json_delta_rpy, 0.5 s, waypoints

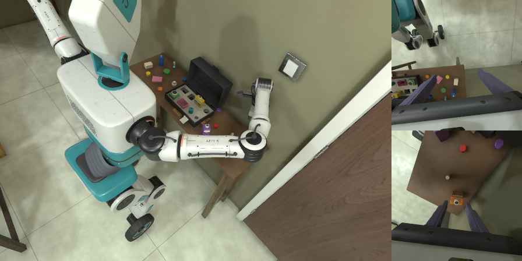R 541 -363 109, 6 -16 -99, 94 35 0, 56. L 341 389 262, 0 0 -100, 0 100 0, 128. Base. Camera -204 -559 980, 48 33 -81, 71 -69 14

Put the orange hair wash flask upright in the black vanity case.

{"right": {"position": {"x": -1.6, "y": 0.3, "z": -44.8}}}
